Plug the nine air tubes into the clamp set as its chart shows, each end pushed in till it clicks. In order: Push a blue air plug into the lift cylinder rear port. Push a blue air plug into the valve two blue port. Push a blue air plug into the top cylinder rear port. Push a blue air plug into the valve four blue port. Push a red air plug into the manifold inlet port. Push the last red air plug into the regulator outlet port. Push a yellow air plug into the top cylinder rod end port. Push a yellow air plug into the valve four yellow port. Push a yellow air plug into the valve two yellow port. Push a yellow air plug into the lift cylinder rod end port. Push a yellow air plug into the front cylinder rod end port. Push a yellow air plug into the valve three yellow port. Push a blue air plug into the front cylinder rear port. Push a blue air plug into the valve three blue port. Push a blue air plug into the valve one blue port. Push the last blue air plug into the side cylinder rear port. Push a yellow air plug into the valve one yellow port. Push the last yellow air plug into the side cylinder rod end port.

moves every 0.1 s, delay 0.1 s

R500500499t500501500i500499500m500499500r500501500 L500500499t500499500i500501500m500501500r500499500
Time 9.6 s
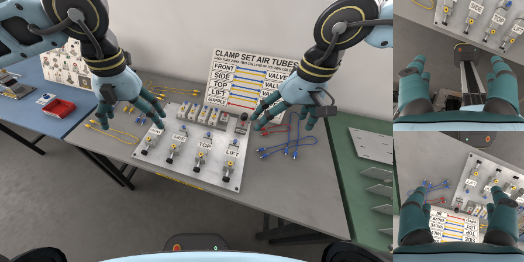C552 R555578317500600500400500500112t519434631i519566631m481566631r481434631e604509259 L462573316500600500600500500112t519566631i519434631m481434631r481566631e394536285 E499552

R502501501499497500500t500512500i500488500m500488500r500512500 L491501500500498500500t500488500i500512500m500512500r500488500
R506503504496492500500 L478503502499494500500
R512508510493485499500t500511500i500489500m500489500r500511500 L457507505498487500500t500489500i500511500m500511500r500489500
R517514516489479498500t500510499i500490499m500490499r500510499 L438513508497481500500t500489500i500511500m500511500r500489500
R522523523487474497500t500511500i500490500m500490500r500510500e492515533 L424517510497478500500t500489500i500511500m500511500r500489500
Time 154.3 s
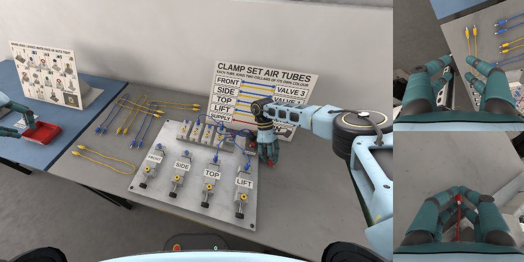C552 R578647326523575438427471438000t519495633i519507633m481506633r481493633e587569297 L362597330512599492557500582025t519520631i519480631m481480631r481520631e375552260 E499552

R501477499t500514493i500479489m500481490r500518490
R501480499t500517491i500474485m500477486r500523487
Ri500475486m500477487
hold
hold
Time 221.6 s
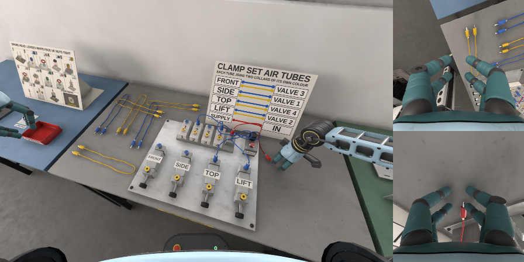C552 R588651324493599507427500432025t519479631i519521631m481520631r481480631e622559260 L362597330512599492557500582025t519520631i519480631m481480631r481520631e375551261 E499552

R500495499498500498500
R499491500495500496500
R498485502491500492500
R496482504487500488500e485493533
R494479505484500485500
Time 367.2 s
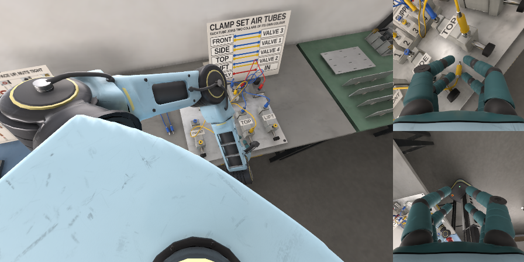C567 R666594234485599500496500400025t519480631i519521631m481520631r481479631e614547186 L547669306524565572574536443015t519516631i519485631m481485631r481515630e502580312 E535567

L495507501
hold
L498502500
hold
hold
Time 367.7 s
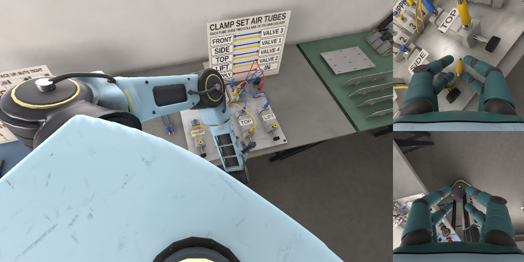C567 R666594234485599500496500400025t519480631i519521631m481520631r481479631e614547186 L546672306524565572574536443017t519517631i519484631m481484631r481516631e502582311 E535567

hold
hold
L498500500
Lt500494500i500505500m500505500r500495500
hold
Lt500494500i500505500m500505500r500495500
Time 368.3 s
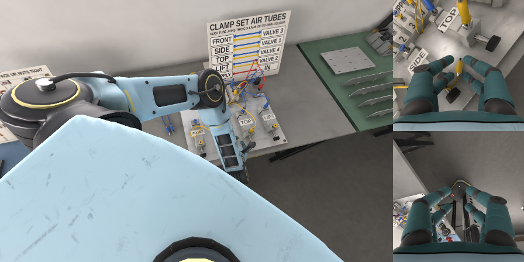C567 R666594234485599500496500400025t519480631i519521631m481520631r481479631e614547186 L546672306524565572574536443010t519513632i519487631m481487631r481513631e502582311 E535567

Lt500494500i500505500m500505500r500495500
Lt500494500i500505500m500505500r500495500
Lt500494500i500505500m500505500r500495500
Lt500494500i500505500m500505500r500495500
Lt500494500i500505500m500506500r500494500
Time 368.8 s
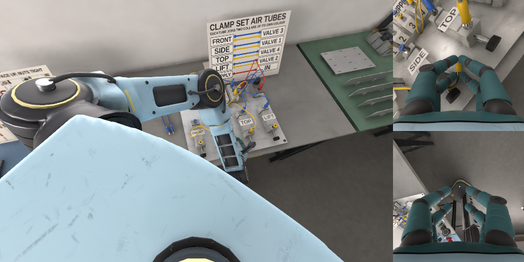C567 R666594234485599500496500400025t519480631i519521631m481520631r481479631e614547186 L546672306524565572574536443000t519506632i519492631m481491632r481509632e502582311 E535567

Lt500495499i500506499m500507499r500493499
Li500508499m500508499r500492499
Lt500494497i500507497m500507497r500492497
Lt500490495i500513494m500514493r500486493
Lt500485493i500520490m500521489r500479489
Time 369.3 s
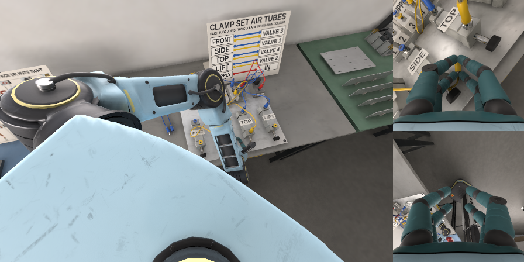C567 R666594234485599500496500400025t519480631i519521631m481520631r481479631e614547186 L546672306524565572574536443000t519504633i519492633m481492633r481508634e502582311 E535567

Lt500483491i500524487m500525486r500475486
hold
hold
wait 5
L500497499
L501494499
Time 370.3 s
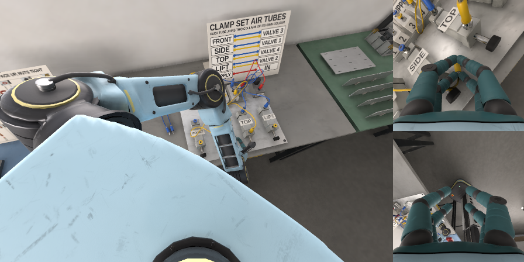C567 R666594234485599500496500400025t519480631i519521631m481520631r481479631e614547186 L546672306524565572574536443000t519503632i519492633m481492633r481508633e502582311 E535567

L503488498
L505482498
L506477497
L507475497
L504481497
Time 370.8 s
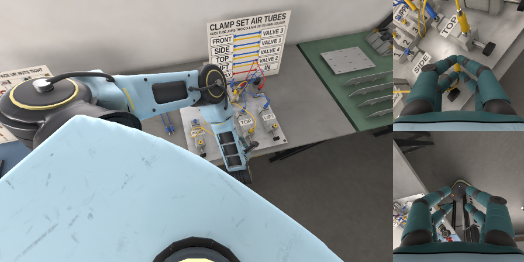C567 R666594234485599500496500400025t519480631i519521631m481520631r481479631e614547186 L548666305524565572574536443000t519503632i519492633m481492633r481508633e503578313 E535567

hold
hold
L499499500
hold
hold
hold
